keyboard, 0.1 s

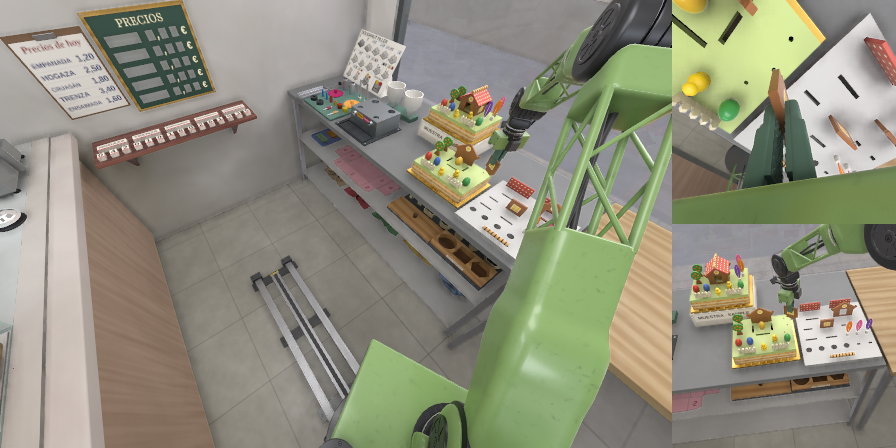R 620 630 790, 0 100 0, 100 0 7, 6. Camera 760, 0 79 62, 100 0 0

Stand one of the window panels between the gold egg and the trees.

> a7 r6 w8 e4 x2
